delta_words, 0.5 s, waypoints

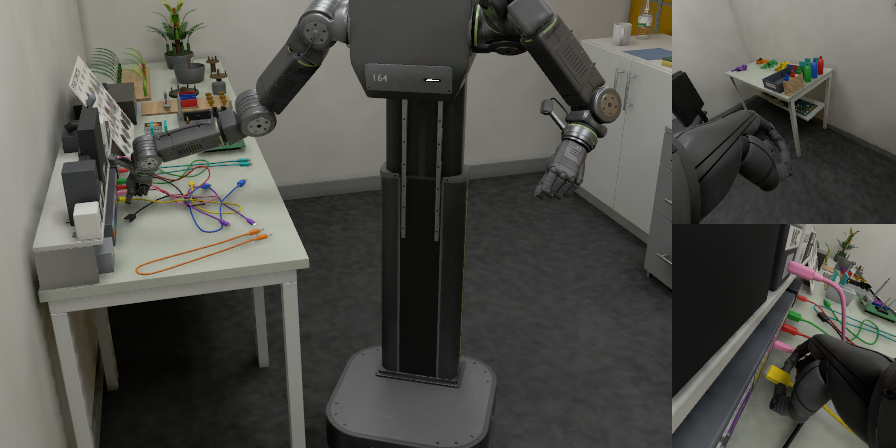R -584 813 1972, -36 92 -13, -15 8 99, 5, tips 14 25 91, 16 49 91, 6 38 52, -8 36 47, -18 35 42. L 356 566 1355, -49 87 10, 19 0 98, 0, tips 14 -36 90, 16 -46 91, 5 -37 57, -8 -35 51, -18 -34 46. Base. Camera 827, -1 41 91, 100 3 0

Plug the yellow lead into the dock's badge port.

R right 1 up 2 tipaway 0 close 5t503509496i501493496m500500500r500499501l500500500 L left 1t500498499i500501499 B500500500
